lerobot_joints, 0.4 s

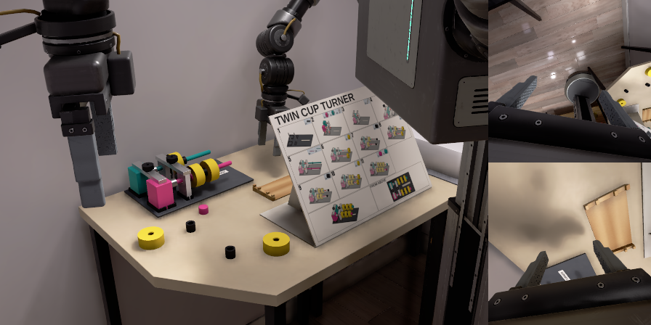R joints 63 91 -112 120 -37 -20 88, 255 -515 80, 12 5 -99, -32 95 1, 80. L joints 130 32 -129 89 -76 34 140, 560 332 439, 0 0 -100, 0 -100 0, 110. Torso joints 855. Camera 466 846 668, -9 -90 -42, -99 12 -4
{"right_j1.pos": 63.4, "right_j2.pos": 91.4, "right_j3.pos": -111.8, "right_j4.pos": 119.8, "right_j5.pos": -37.2, "right_j6.pos": -20.4, "right_j7.pos": 88.2, "right_grip.pos": 73, "left_j1.pos": 130.5, "left_j2.pos": 31.6, "left_j3.pos": -129.4, "left_j4.pos": 88.8, "left_j5.pos": -75.5, "left_j6.pos": 33.9, "left_j7.pos": 139.6, "left_grip.pos": 100, "t1.pos": 854.9}

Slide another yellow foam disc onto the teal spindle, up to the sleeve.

{"right_j1.pos": 59.6, "right_j2.pos": 87.5, "right_j3.pos": -110.6, "right_j4.pos": 112.2, "right_j5.pos": -63.3, "right_j6.pos": -13.8, "right_j7.pos": 103.7, "right_grip.pos": 73, "left_j1.pos": 130.5, "left_j2.pos": 31.6, "left_j3.pos": -129.4, "left_j4.pos": 88.8, "left_j5.pos": -75.5, "left_j6.pos": 33.9, "left_j7.pos": 139.7, "left_grip.pos": 100, "t1.pos": 854.9}
